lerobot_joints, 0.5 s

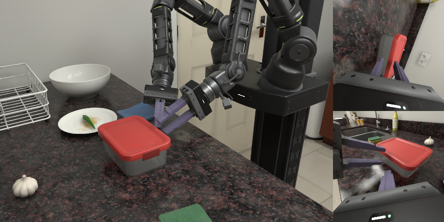R joints 1 48 19 111 -31 -18 -29, 599 120 42, 53 68 -50, 83 -54 15, 0. L joints 129 -42 122 134 -15 -45 114, 611 182 78, 89 -9 -45, 46 0 89, 36. Torso joints 595. Camera 1027 867 492, -48 -77 -42, -84 54 -2
{"right_j1.pos": 1.2, "right_j2.pos": 47.8, "right_j3.pos": 19.3, "right_j4.pos": 110.6, "right_j5.pos": -31.3, "right_j6.pos": -18.4, "right_j7.pos": -28.5, "right_grip.pos": 0, "left_j1.pos": 129.3, "left_j2.pos": -42.0, "left_j3.pos": 122.0, "left_j4.pos": 133.8, "left_j5.pos": -15.3, "left_j6.pos": -44.8, "left_j7.pos": 114.3, "left_grip.pos": 33, "t1.pos": 595.4}

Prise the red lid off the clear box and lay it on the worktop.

{"right_j1.pos": -2.1, "right_j2.pos": 52.3, "right_j3.pos": 18.6, "right_j4.pos": 104.0, "right_j5.pos": -30.0, "right_j6.pos": -16.5, "right_j7.pos": -28.6, "right_grip.pos": 0, "left_j1.pos": 129.3, "left_j2.pos": -47.4, "left_j3.pos": 121.5, "left_j4.pos": 128.7, "left_j5.pos": -16.3, "left_j6.pos": -43.9, "left_j7.pos": 120.3, "left_grip.pos": 27, "t1.pos": 594.7}
